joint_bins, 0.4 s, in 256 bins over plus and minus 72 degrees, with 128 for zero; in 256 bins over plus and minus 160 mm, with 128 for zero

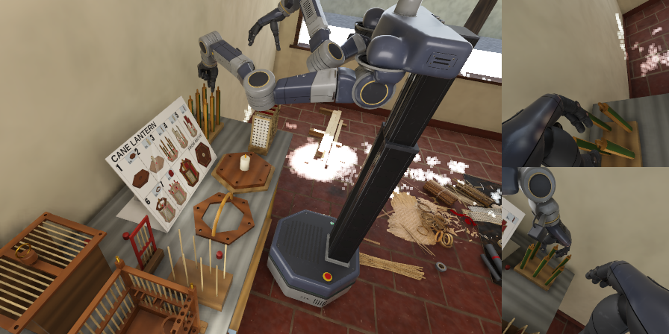R joints -60 91 53 109 -75 -98 -42, 476 -131 428, 0 0 -100, 100 0 0, 96, tips 15 -12 123, 21 106 124, 4 106 125, -13 107 122, -28 104 102. L joints 4 80 -66 42 81 -64 -28, 663 -31 252, 0 0 -100, -51 86 0, 33, tips 15 -23 124, 24 -70 125, 7 -71 125, -10 -40 66, -21 -39 60. Torso joints 658. Base. Camera 226 963 735, 17 -74 -65, -95 -29 9

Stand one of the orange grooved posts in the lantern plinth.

128 128 128 128 128 128 128 255 128 128 128 128 128 128 128 128 128 128 128 128 128 128 128 128 121 128 127 125 133 125 69 128 125 128 128 131 128 128 131 128 128 128 128 128 128 128 128 128 128 128
